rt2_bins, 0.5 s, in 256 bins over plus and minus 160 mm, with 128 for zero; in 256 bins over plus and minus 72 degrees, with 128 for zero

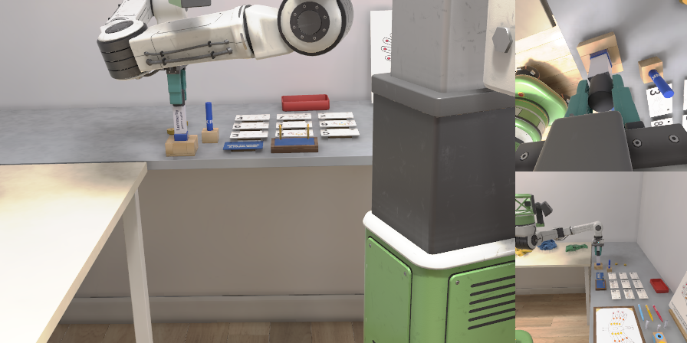R 854 127 138, 0 0 -100, 87 -49 -1, 29. Base. Camera -765 493 509, 89 -31 -33, -34 -94 -4

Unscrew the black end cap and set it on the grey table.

0 128 128 128 128 129 224 255 128 128 128
